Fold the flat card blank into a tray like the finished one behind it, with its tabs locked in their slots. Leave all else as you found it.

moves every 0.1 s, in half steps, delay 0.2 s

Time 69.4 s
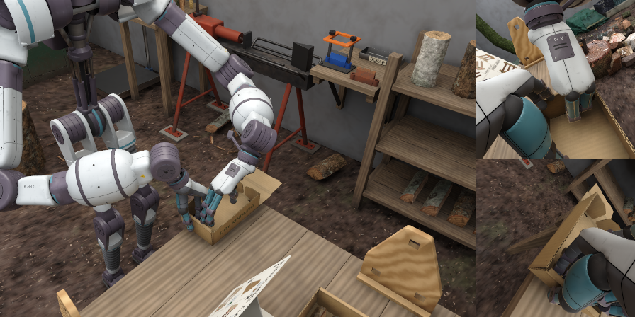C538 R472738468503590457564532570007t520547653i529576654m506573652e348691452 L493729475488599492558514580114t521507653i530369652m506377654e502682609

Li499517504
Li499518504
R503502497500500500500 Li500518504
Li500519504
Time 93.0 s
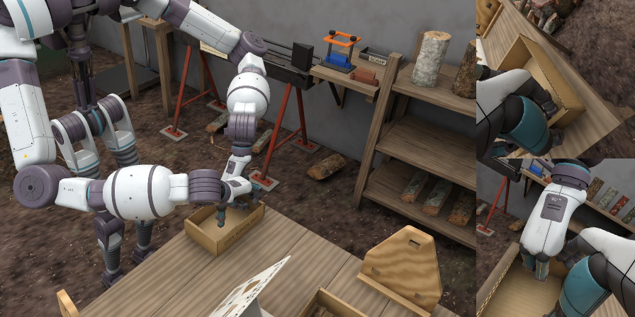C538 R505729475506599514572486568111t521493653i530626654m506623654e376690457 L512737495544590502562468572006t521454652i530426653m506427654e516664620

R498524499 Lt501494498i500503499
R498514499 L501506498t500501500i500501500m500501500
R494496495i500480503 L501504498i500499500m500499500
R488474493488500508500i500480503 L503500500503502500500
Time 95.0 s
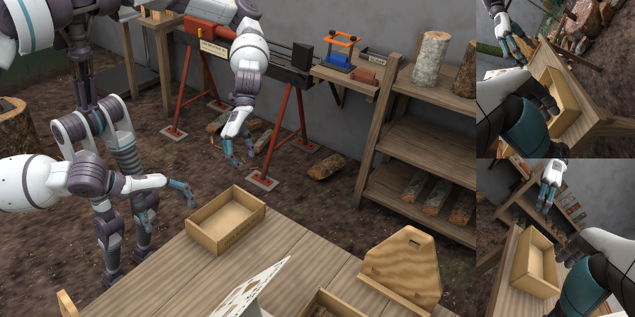C538 R458711453541590487580472553110t521492653i530623654m506623654e305682452 L510714520536588469566500575057t521481653i530403655m506403655e512646666

hold
hold
hold
R500504500 L496506502
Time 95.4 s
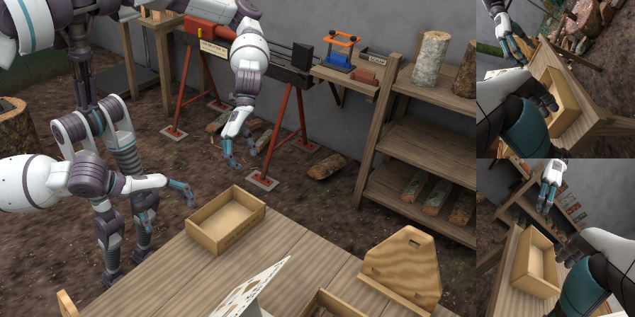C538 R457711453540591487580472553110t521492653i530623654m506623654e305682452 L510714520536588469566500575069t521487653i530398655m506397655e512646665

hold
hold
hold
hold
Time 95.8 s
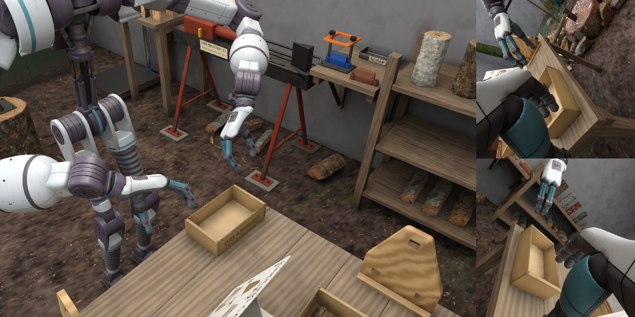C538 R457712453540591487580472553110t521492653i530623654m506623654e305682452 L510715520536588469566500575069t521487653i530398655m506397655e511646666

hold
hold
hold
L500502500
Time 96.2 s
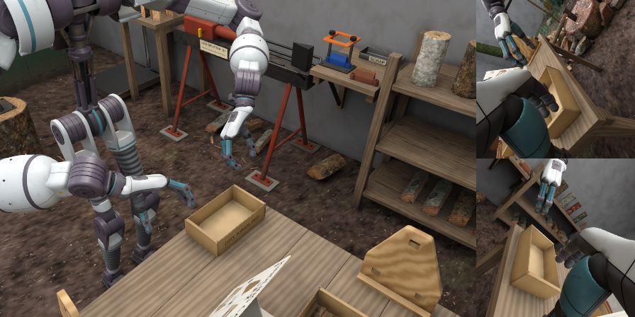C538 R457712453540591487580472553110t521492653i530623654m506623654e305682452 L510715520536588469566500575069t521487653i530398655m506397655e511646666

hold
hold
hold
hold
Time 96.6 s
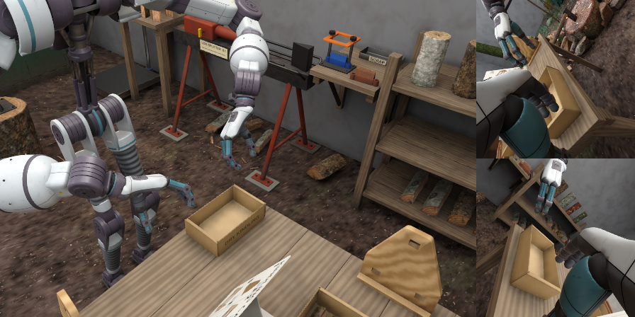C538 R457712453540591487580472553110t521492653i530623654m506623654e305682452 L510715520536588469566500575069t521487653i530398655m506397655e511646666

done
